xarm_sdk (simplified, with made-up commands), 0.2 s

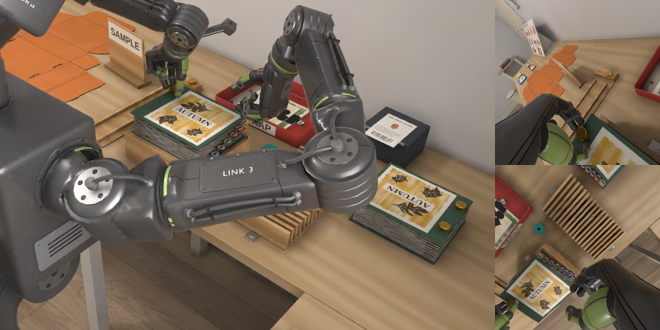R 433 -157 1021, -6 89 -46, 3 -46 -89, 21, tips 15 29 124, 24 64 125, 6 65 125, -10 40 66, -21 39 60. L 504 74 915, 0 0 -100, -42 -91 0, 27, tips 15 -26 124, 24 -68 125, 6 -68 126, -10 -40 66, -21 -40 59. Base. Camera -381 -716 1632, 66 43 -62, 59 -80 7
right.set_servo_cartesian([433.1, -157.4, 1020.6, -117.5, 0.2, 3.5])
right.set_gripper_position(182)
right.move_thumb(14.9, 29.0, 124.4)
right.move_index(23.6, 64.4, 125.4)
right.move_middle(6.5, 64.8, 125.1)
right.move_ring(-10.1, 40.3, 65.9)
right.move_little(-20.9, 39.1, 59.5)
left.set_servo_cartesian([504.4, 74.5, 914.9, 179.7, 0.0, -24.5])
left.set_gripper_position(240)
left.move_thumb(15.3, -25.9, 124.0)
left.move_index(23.5, -68.0, 125.3)
left.move_middle(5.8, -68.0, 125.6)
left.move_ring(-10.1, -40.0, 66.0)
left.move_little(-21.3, -39.5, 59.4)
base.move(0.0, 0.0, 0.0)

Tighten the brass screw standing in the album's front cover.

right.set_servo_cartesian([432.9, -157.5, 1020.8, -117.5, 0.2, 3.5])
right.set_gripper_position(181)
right.move_thumb(14.9, 28.8, 124.3)
right.move_index(23.9, 63.9, 124.8)
right.move_middle(6.5, 64.7, 125.1)
right.move_ring(-10.1, 40.2, 65.2)
right.move_little(-20.6, 39.1, 59.7)
left.set_servo_cartesian([504.5, 73.4, 914.9, 179.8, 0.1, 1.5])
left.set_gripper_position(243)
left.move_thumb(15.4, -25.1, 124.1)
left.move_middle(5.8, -68.7, 125.8)
left.move_ring(-10.2, -40.2, 65.4)
left.move_little(-21.0, -39.6, 59.4)
base.move(0.1, 0.0, 0.0)
